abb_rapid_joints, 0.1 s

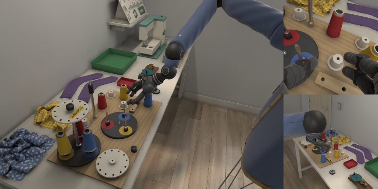R joints 105 31 -125 124 -32 -43 -142, 761 -4 855, 64 33 -70, 56 -82 13, 47, tips 0 -36 176, 15 34 178, -15 34 178. Torso joints 626. Base. Camera 223 684 1503, 45 -67 -58, -81 -58 4
MoveAbsJ [104.8,31.2,-125.4,124.1,-31.7,-42.7,-142.1], vmax, fine, tool0;
g_MoveTo 47.4;
Set_thumb [0.0,-35.7,176.2];
Set_index [15.2,34.1,177.8];
Set_middle [-15.2,34.2,178.0];
Set_torso [626.4];
Set_base [0.0,0.0,0.0];

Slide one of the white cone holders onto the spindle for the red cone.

MoveAbsJ [103.9,30.8,-126.5,122.2,-30.2,-45.6,-147.1], vmax, fine, tool0;
Set_thumb [0.0,-35.8,176.2];
Set_index [15.2,34.2,177.7];
Set_middle [-15.2,34.3,177.9];
Set_base [0.0,-0.1,0.0];
